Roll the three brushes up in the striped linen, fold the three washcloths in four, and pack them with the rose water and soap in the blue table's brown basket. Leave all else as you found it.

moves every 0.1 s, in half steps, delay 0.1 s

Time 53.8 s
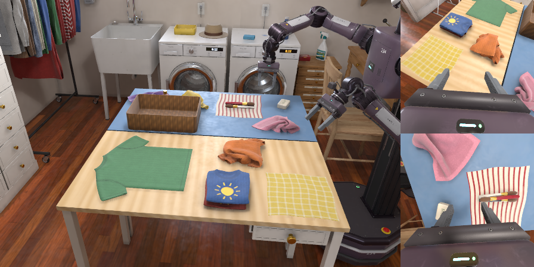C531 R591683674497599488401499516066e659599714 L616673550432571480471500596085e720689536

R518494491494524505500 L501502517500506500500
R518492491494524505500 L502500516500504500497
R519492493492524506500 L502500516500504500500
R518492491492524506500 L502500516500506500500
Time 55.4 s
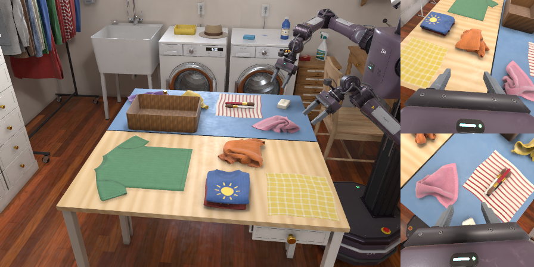C531 R604678667461590480439491579066e678606736 L615675565430571491487500599075e719691539

R517494492491524512500 L501500514500504500500
R515494491493524511500 L501500514500506500497
R514494492493524511500 L501500514
R517496492493522511500 L503500513500504500500
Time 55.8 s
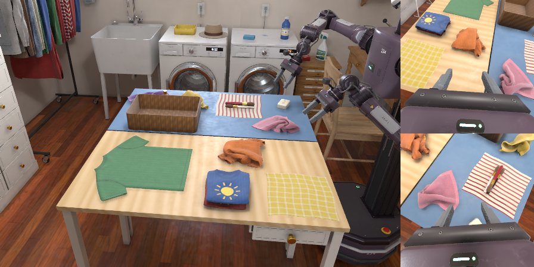C531 R607677665450585484456491589066e681608738 L615675568430571493491500600071e718691540

R517496492493522511500 L503500513500506500500
R517494492493524511500 L502502516501506502500
R517494492493524511500 L501502514501504502500
R517496492493522511500 L503500513500504500496
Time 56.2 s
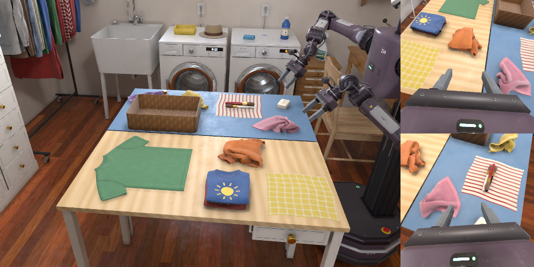C531 R610676664441580489473494596066e681609739 L615675572429571496494500600071e718691540

R517496492494522512500 L501498514500506500500
R517496492493524513500 L501500514500506500495
R517496492491524512500e473486478 L501502514500504500500
R515498493495522509500e469482473 L503500513500504500500
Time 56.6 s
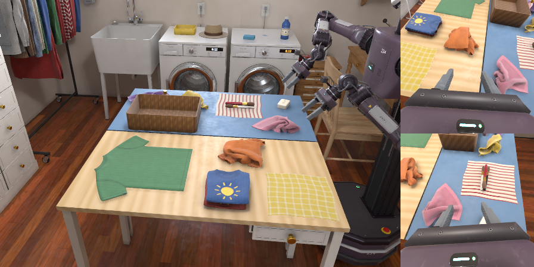C531 R613676662433574495489497599066e677608736 L615675574429571498498500600066e717692542

R511498494496514505500e477490480
R506498498e487502490
R503498500e495504496
Re499502498 L503500500
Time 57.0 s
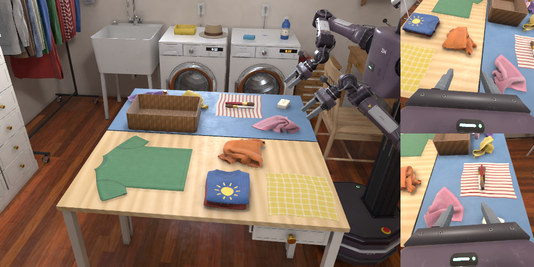C531 R615676661430571500500500600066e673606732 L615676576429571500500500600066e717691542

hold
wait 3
R502498499
R500498497
hold
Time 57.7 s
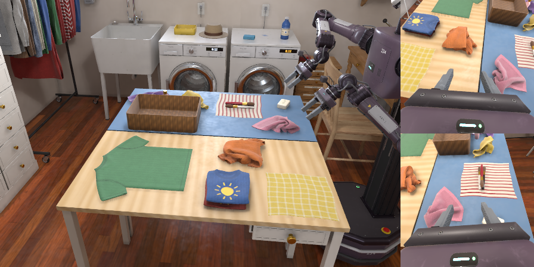C531 R615676661430571500500500600066e673606732 L615676576429571500499500600066e717692542

hold
hold
B500501500
B500505500
B500510499
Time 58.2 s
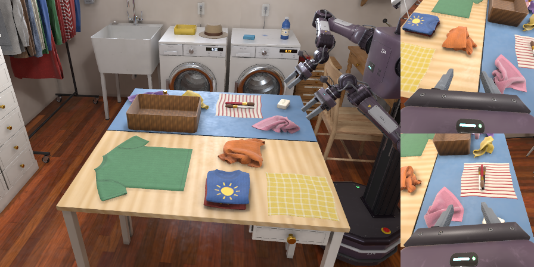C531 R615676661430571500500500600066e673606732 L615676576429571500499500600066e717692542

B501516499
B501521498
B501526498
B501531498
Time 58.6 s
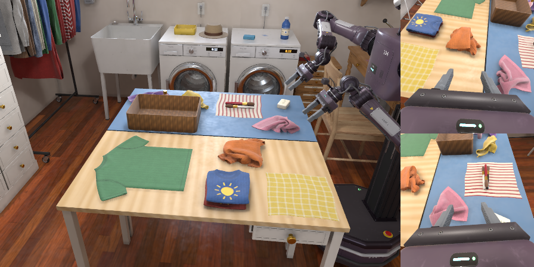C531 R615676655430571500500500600066e672606726 L615676570429571500500500600066e717692536

B502536498
B502540497
B502545497
B502549497
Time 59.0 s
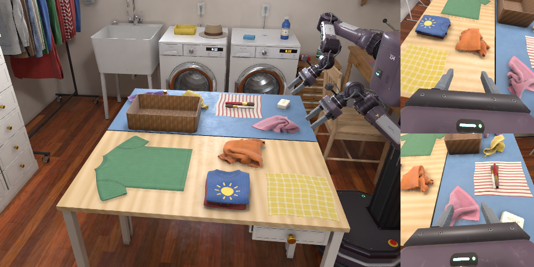C531 R614676639430571500501500600066e673606711 L614676554429571500501500600066e716692520

B503553497
B503556496
B503559496
B503562496
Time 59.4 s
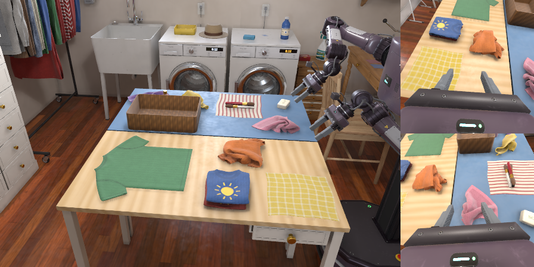C531 R613676616430571501502500600066e673606689 L612676531429571501502500600066e713692497

B503564496
B503567495
B503569495
B503570495
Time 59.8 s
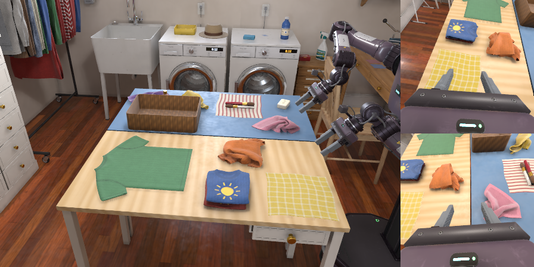C531 R612676589430571502503500600066e672606661 L609676504429571502503500600066e710692469

B503571495
B503571495
B503572495
B504572495
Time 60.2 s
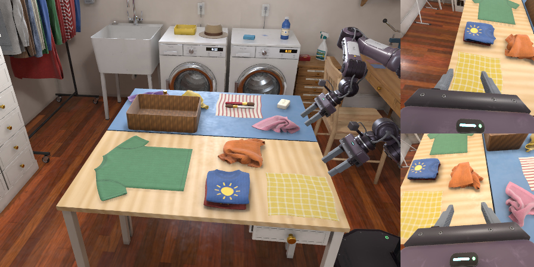C531 R611676563430571503505500600066e672606631 L607676478429571503504500600066e707692438

B504571495
B503570496
B503568496
L503498500 B503566495
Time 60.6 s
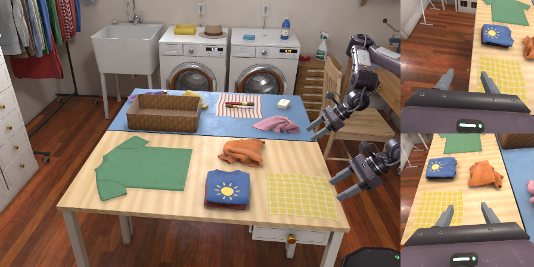C531 R608676529430571504506500600066e670606600 L603676445430571504506500600066e703692407

B503565495
B503563496
B503559496
B502556496
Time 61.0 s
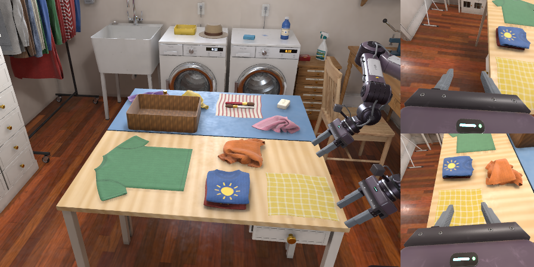C531 R606676506430571505507500600066e669606572 L599676421430571505507500600066e698692379

B502553496
B502549497
B502544497
B502540497
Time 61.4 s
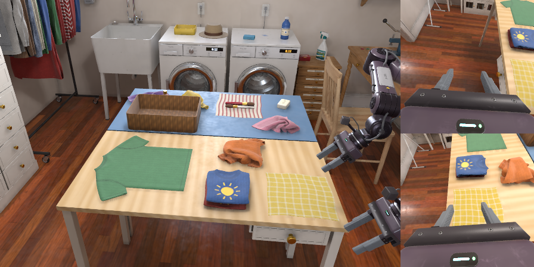C531 R603676481430571506509500600066e667606550 L596676397430571506509500600066e695692356

B502536498
B501531498
B501526498
B501521498
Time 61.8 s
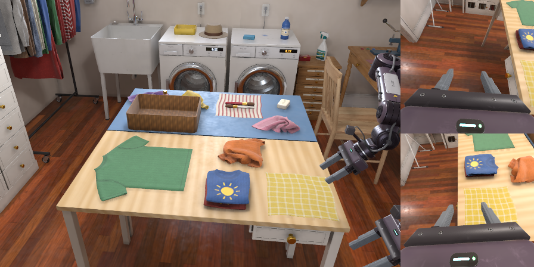C531 R601676467430571507509500600066e666606534 L594676383430571507509500600066e692692340

B501516499
B501511500
hold
B502503500
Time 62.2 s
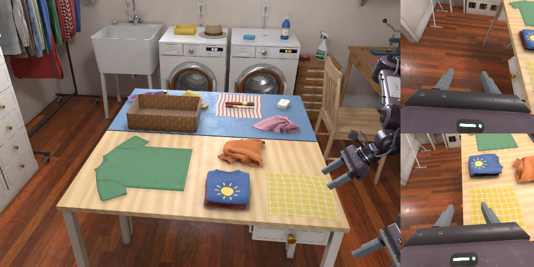C531 R601676461430571507510500600066e665606527 L593676377430571507510500600066e691692333

B506508500
B513516500
B521524500
B527531500
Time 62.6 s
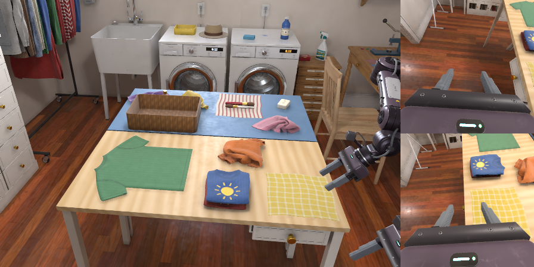C531 R597676459430571507510500600066e662606524 L589675374429570506510501600066e687692330

B532537500
B536542500
B540545501
B542548501
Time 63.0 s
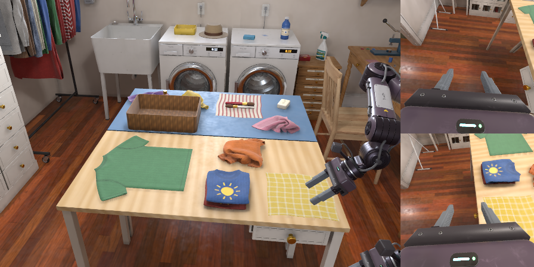C531 R582676444430571507510500600066e647606509 L574676360430571507509500600066e673692316

B544550501
B544551500
B543549500
B541547500
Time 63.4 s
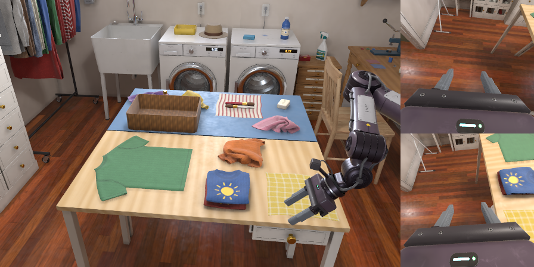C531 R561676424430571507509500600066e626606489 L553676340430571506509500600066e651692295

B538544501
B534540501
B530534500
B524527500
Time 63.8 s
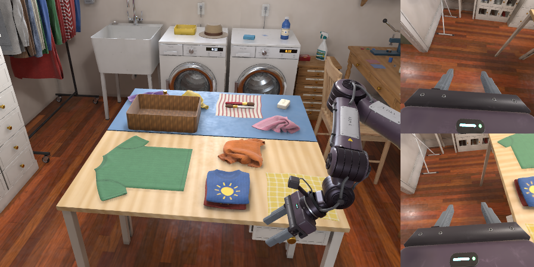C531 R542676406430571507509500600066e607606471 L534676321430571507509500600066e633692277

B518521500
B511513500
B505506500
B503501501
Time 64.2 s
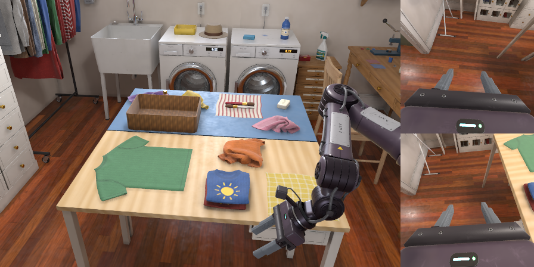C531 R533676397430571507509500600066e598606462 L525676312430571507509500600066e624692268

B505499500
B509499500
B514500500
B518501500
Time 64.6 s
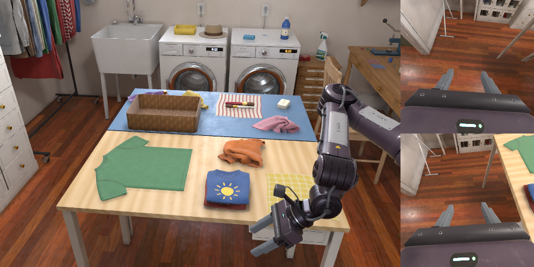C531 R532675398430571506509500600066e595606462 L524675313429571506509500600066e621692269

B522501500
B526500500
B529500500
B533500500
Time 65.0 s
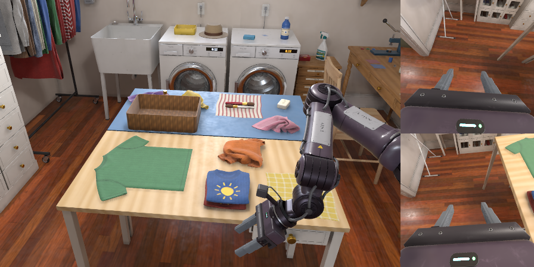C531 R522676398430571506509500600066e586606463 L514676313430571506509500600066e612692269

B536500500
B539500500
B542500500
B545500500
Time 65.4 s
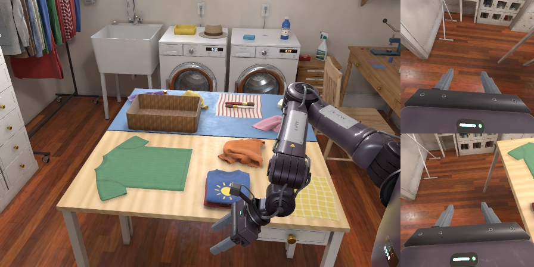C531 R504676400430571506509500600066e570606464 L496676315430571506509500600066e596692271

B547500500
B549500500
B551500500
B554500500
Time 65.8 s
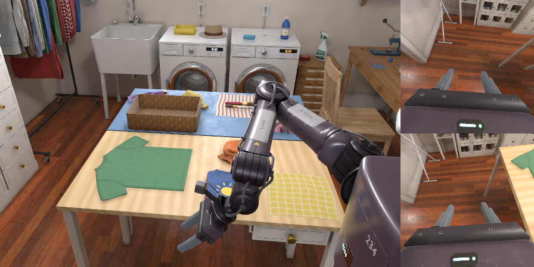C531 R483676401430571506509500600066e550606466 L475676317430571506509500600066e576692273

B555500500
B556500500
B557500500
B558500500
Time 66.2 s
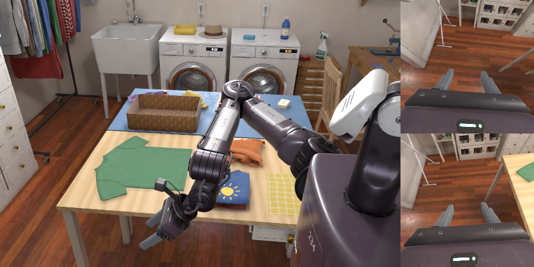C531 R461676403430571506509500600066e526606469 L454676319430571506509500600066e552692275

B558500500
B558500500
B558500500
B558500499
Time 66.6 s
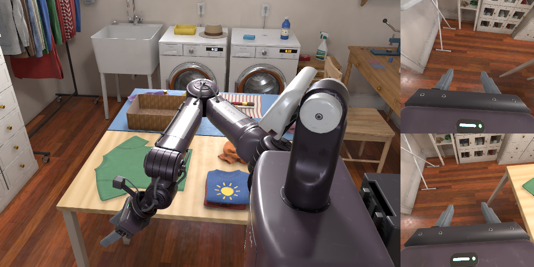C531 R433676406430571506509500600066e500606471 L425676322430571506509500600066e526692277

B556500499
B555500500
B554500501
B553500500
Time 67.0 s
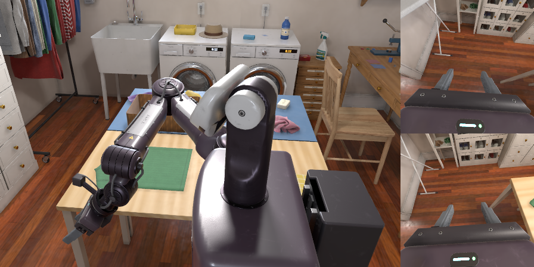C531 R408676409430571506509500600066e475606473 L400676324430571506509500600066e501692279

B551500500
B548500500
B546500500
B543500500
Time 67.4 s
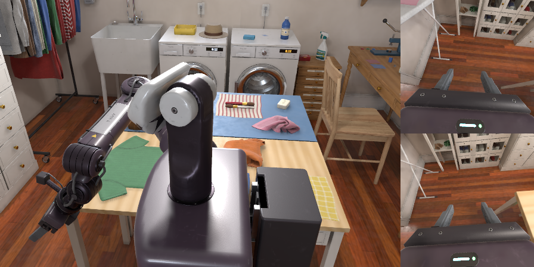C531 R388676410430571506509500600066e453606475 L380676326430571506509500600066e479692281

B540500500
B537499500
B534499500
B531500500
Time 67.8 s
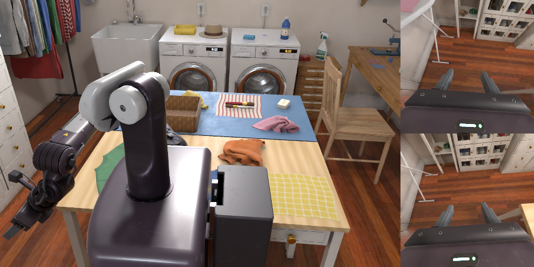C531 R369676412430571507509500600066e435606477 L361676328430571506509500600066e461692283

B527501500
B523500500
B519500500
B516500500
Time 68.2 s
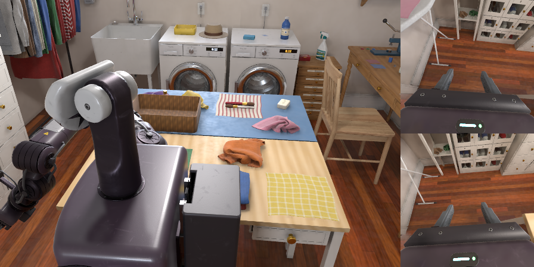C531 R357676413430571507509500600066e423606478 L349676329430571506509500600066e449692284

B512500500
B508500500
hold
hold
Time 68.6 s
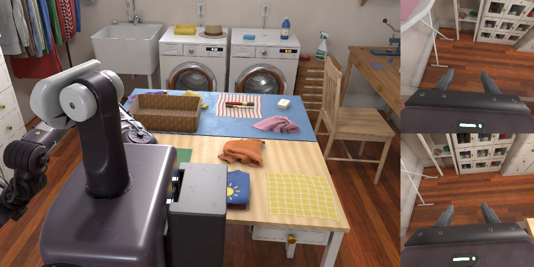C531 R352676414430571506509500600066e417606479 L345676329430571506509500600066e443692285

hold
B501500500
B505499500
B511498500
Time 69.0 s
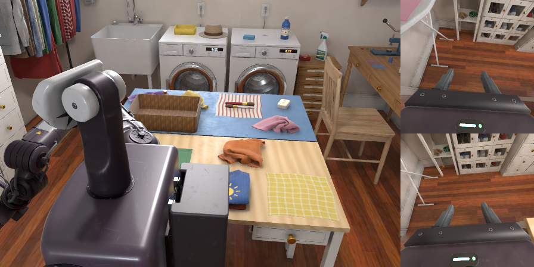C531 R353675414430571507509500600066e417606479 L345675329430571506509500600066e443692285

B518498499
B524497499
B530496499
B535495499
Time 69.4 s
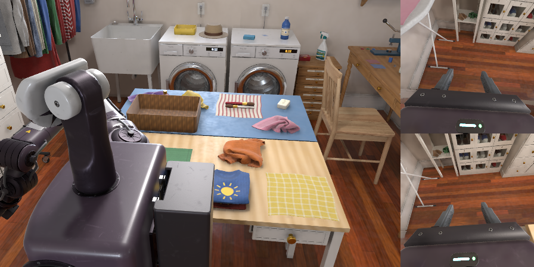C531 R346676415430571507509500600066e410606480 L338676331430571507509500600066e436692287

B540495499
B544495499
B547494499
B550493499
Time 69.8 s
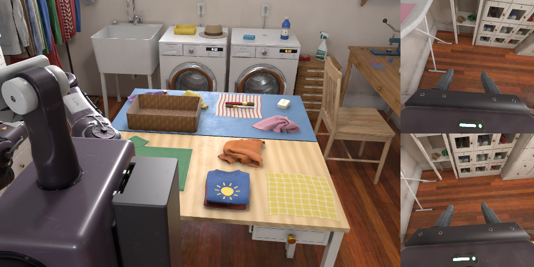C531 R329676420430571507510500600066e394606484 L321676335430571507510500600066e419692291

B553493499
B555493498
B555493498
B555492498
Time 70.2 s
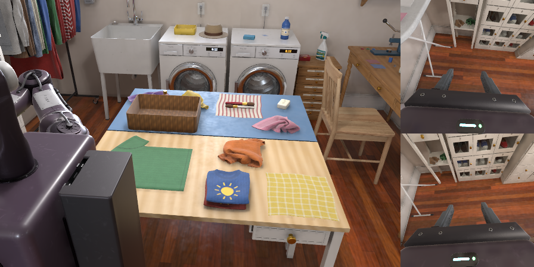C531 R304676426430571507510500599066e372606490 L295676342430571507510500599066e396692296

B555492499
B553493499
B551494499
B549494498
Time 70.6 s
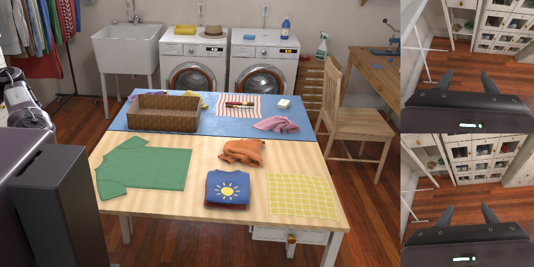C531 R280676433430571507511500599066e348606496 L271676348430571507510500599066e372692302

B545494499
B540495499
B536495499
B531496499
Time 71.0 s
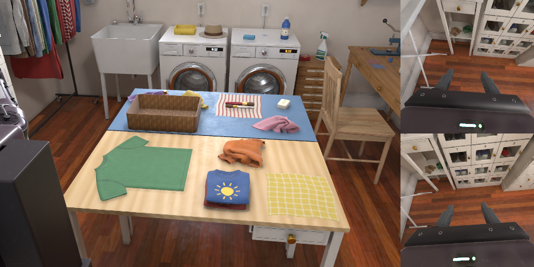C531 R262676437430571508511500599066e329606501 L252676353430571508511500599066e352692306

B526497499
B520497499
B513498500
B507499500
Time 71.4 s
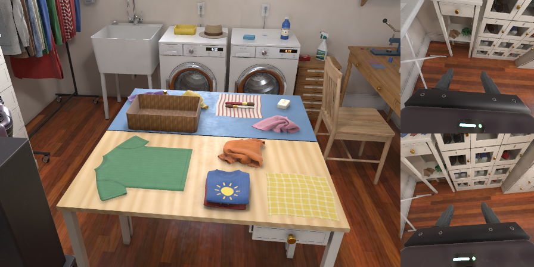C531 R252676440430571508511500599066e318606504 L242676356430571508511500599066e340692309

B503500499
B503500495
B507501490
B512501485
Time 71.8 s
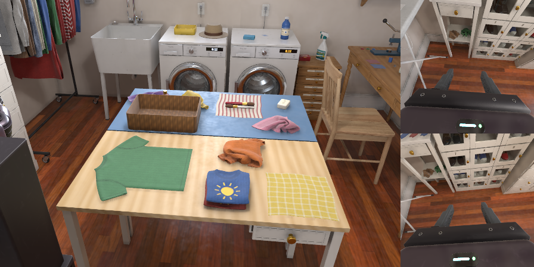C531 R251675441430571509512500599066e316606505 L241675357430571509512500599066e338692310

B517501481
B521501476
B524502470
B528502465
